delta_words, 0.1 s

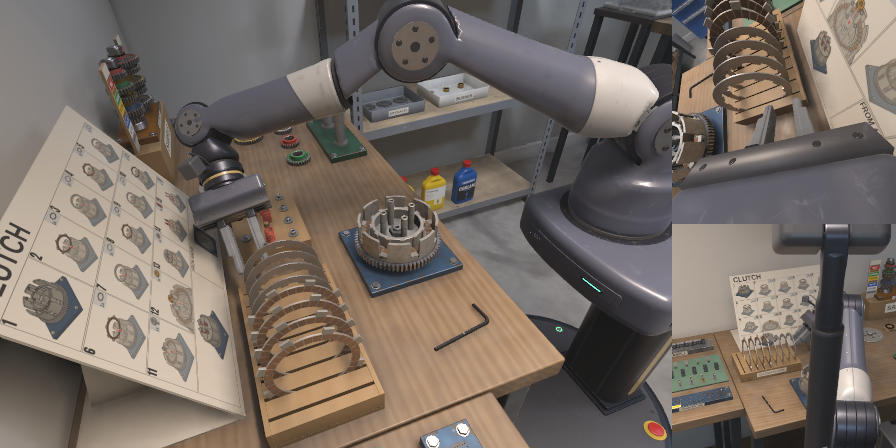R -157 402 423, 31 65 -69, -94 13 -31, 27. Base. Camera 1344, -5 63 78, 100 8 0

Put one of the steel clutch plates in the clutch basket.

R left 10 down 4 near 3 tipnear 1 B500500500
